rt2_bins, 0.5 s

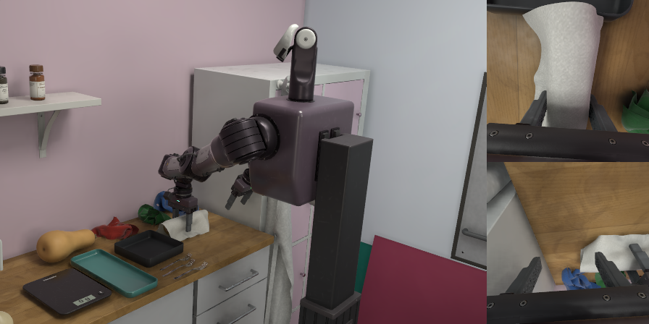R 448 -221 996, 47 0 -88, 1 100 1, 80. L 569 -56 912, 0 0 -100, 100 3 0, 55. Base. Camera -764 1255 1708, 60 -75 -27, -77 -64 6

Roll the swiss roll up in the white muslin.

0 128 128 128 128 128 128 70 126 125 140 128 118 128 132 128 128 128
